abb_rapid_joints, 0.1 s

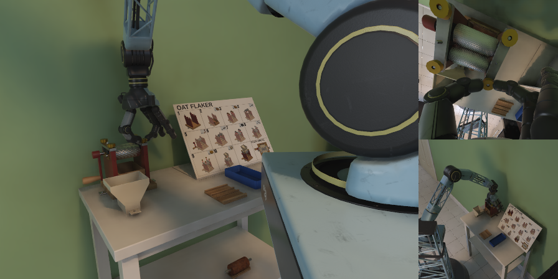R joints 40 40 -16 93 14 50 61, 516 -558 963, 1 0 -100, -54 -84 0, 17, tips 0 -21 157, 30 113 166, 0 19 159, -30 111 168. Torso joints 507. Base. Camera 216 295 1155, 9 -97 -22, -100 -9 -4
MoveAbsJ [39.6,39.5,-16.1,92.6,13.8,49.7,61.3], vmax, fine, tool0;
g_MoveTo 16.6;
Set_thumb [0.0,-21.2,156.5];
Set_index [30.3,113.2,166.2];
Set_middle [0.0,18.6,159.0];
Set_ring [-30.3,111.3,168.0];
Set_torso [506.6];
Set_base [0.0,0.0,0.0];

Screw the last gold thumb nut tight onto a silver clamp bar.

MoveAbsJ [38.2,39.7,-18.1,92.6,15.4,49.9,67.7], vmax, fine, tool0;
g_MoveTo 2.1;
Set_thumb [0.0,-5.8,149.0];
Set_index [30.3,105.2,171.2];
Set_middle [0.0,-6.9,144.4];
Set_ring [-30.3,108.5,170.2];
